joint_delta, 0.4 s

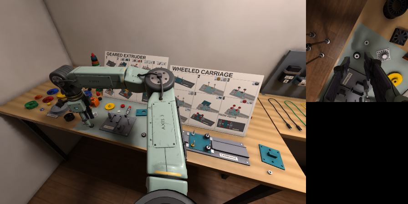R joints -7 106 -92 91 -74 88 -20, 547 441 55, 0 0 -100, 88 48 0, 36. Torso joints 603. Base. Camera 238 21 521, 73 18 -65, 24 -97 0

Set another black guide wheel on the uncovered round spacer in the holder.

R504494495507492490502500 B500500500
